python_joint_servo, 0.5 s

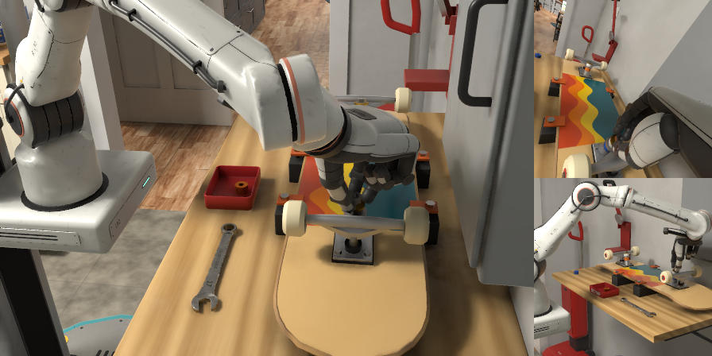R joints 37 35 73 19 101 -130, 642 -199 142, 4 26 -96, 59 77 23, 10, tips 21 51 176, 34 82 177, 9 81 177, -14 57 93, -30 56 84. Torso joints 492. Base. Camera 647 -902 573, -16 85 -50, 99 16 -4
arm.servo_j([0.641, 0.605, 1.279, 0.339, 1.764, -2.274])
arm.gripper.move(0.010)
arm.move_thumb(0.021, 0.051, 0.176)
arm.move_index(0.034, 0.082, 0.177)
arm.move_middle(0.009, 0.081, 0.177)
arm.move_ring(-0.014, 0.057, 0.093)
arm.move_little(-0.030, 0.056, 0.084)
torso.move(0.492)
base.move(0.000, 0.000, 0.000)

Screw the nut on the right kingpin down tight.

arm.servo_j([0.597, 0.290, 1.701, 0.589, 1.035, -1.461])
arm.gripper.move(0.000)
arm.move_thumb(0.025, 0.082, 0.164)
arm.move_index(0.031, 0.067, 0.172)
arm.move_middle(0.008, 0.068, 0.171)
arm.move_ring(-0.014, 0.058, 0.085)
arm.move_little(-0.029, 0.057, 0.077)
